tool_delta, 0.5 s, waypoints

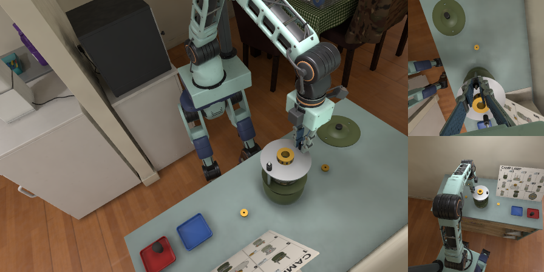R 164 633 432, -1 100 -1, 51 0 -86, 15. Base. Camera 1706, -16 77 62, 98 20 0

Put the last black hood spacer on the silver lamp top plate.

R500500500501500501515 B500500500
